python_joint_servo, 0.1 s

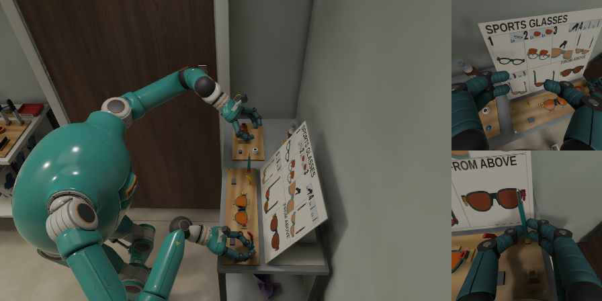R joints 61 63 -42 133 7 -84 168, 576 -214 54, 89 -6 -46, -7 -100 -1, 3, tips 0 -12 146, 12 8 147, -12 9 147. L joints 104 68 -43 116 -116 79 -40, 608 117 269, 74 -28 -61, -36 -93 1, 51, tips 0 34 131, 12 -33 132, -12 -34 132. Torso joints 367. Camera 529 -755 1010, -2 72 -69, 100 1 -2
right.servo_j([1.067, 1.108, -0.740, 2.321, 0.115, -1.465, 2.926])
right.gripper.move(0.003)
right.move_thumb(0.000, -0.012, 0.146)
right.move_index(0.012, 0.008, 0.147)
right.move_middle(-0.012, 0.009, 0.147)
left.servo_j([1.822, 1.187, -0.745, 2.023, -2.022, 1.378, -0.692])
left.gripper.move(0.051)
left.move_thumb(0.000, 0.034, 0.131)
left.move_index(0.012, -0.033, 0.132)
left.move_middle(-0.012, -0.034, 0.132)
torso.move(0.367)

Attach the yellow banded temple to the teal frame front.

right.servo_j([1.055, 1.081, -0.689, 2.335, 0.128, -1.496, 2.881])
right.gripper.move(0.000)
right.move_thumb(0.000, 0.003, 0.139)
right.move_index(0.012, 0.000, 0.143)
right.move_middle(-0.012, -0.002, 0.143)
left.servo_j([1.820, 1.188, -0.745, 2.024, -2.023, 1.377, -0.692])
left.gripper.move(0.050)
left.move_index(0.012, -0.034, 0.133)
